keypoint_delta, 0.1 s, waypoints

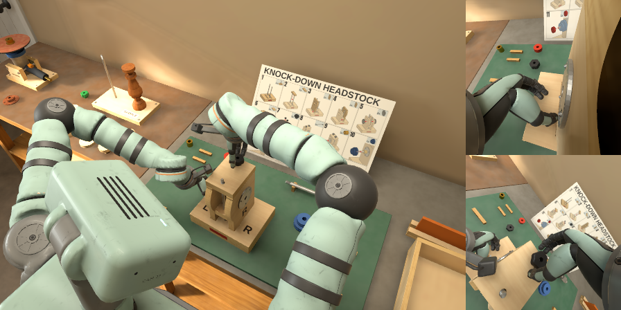R -12 663 600, -8 98 -20, 35 22 91, 43, tips 12 11 105, 20 66 106, 6 67 106. L -87 834 600, 48 82 -32, 8 -40 -91, 39, tips 12 -13 104, 20 -65 105, 5 -66 105. Base. Camera 908, -2 74 68, 100 3 0

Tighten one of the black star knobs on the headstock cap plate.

R501501501499499504497498495t500502500i500499500m500498500 L502503499500497493498504508t501503500i500500500m499491502 B500500500
